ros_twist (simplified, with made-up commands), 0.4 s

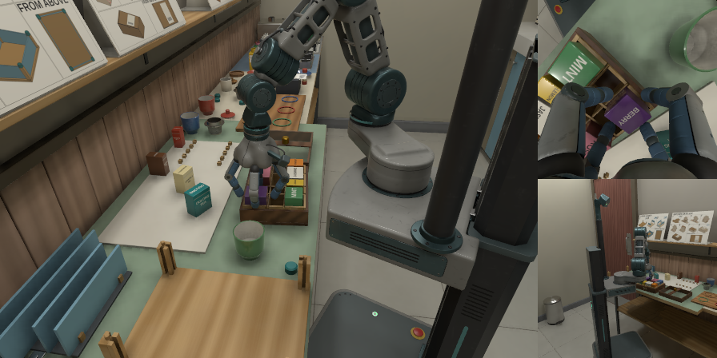R 364 137 76, 4 1 -100, 88 47 4, 67, tips 0 -43 158, 42 0 157, 0 43 158, -42 0 158. Base. Camera -85 760 600, 47 -70 -54, -84 -54 -2

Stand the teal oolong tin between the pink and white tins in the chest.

twist: {linear: {x: 0.076, y: 0.038, z: 0.095}, angular: {x: -0.01, y: 0.02, z: 0.54}}
gripper: {position: 0.071}
thumb: {thumb_x: 0.000, thumb_y: -0.004, thumb_z: 0.001}
index: {index_x: 0.006, index_y: 0.000, index_z: 0.002}
middle: {middle_x: 0.000, middle_y: 0.008, middle_z: -0.001}
ring: {ring_x: -0.006, ring_y: 0.000, ring_z: 0.000}
cmd_vel: {linear: {x: 0.000, y: 0.000}, angular: {z: 0.000}}
